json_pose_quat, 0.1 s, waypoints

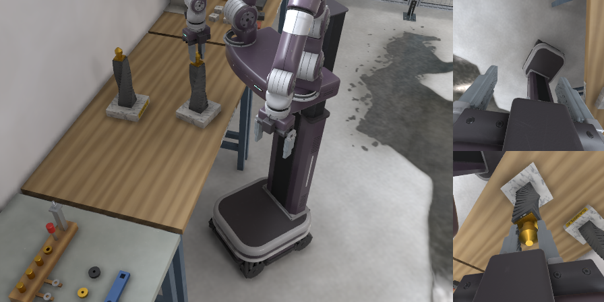R 242 -209 289, 1 0 -100, 100 5 1, 29. L 303 359 322, 1 0 -100, 29 -96 0, 94. Base. Camera 928 1070 1224, -39 -59 -71, -85 53 2
{"right": {"position": [0.242, -0.209, 0.289], "rotation": [0.003, 0.688, 0.726, 0.001], "gripper": 0.029}, "left": {"position": [0.303, 0.359, 0.322], "rotation": [0.001, 0.989, 0.149, 0.003], "gripper": 0.094}, "base": [0.000, 0.000, 0.000]}

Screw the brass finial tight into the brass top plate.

{"right": {"position": [0.241, -0.209, 0.289], "rotation": [0.004, 0.930, 0.367, 0.003], "gripper": 0.019}, "left": {"position": [0.302, 0.358, 0.322], "rotation": [0.000, 0.989, 0.146, 0.005]}, "base": [0.000, -0.001, 0.001]}
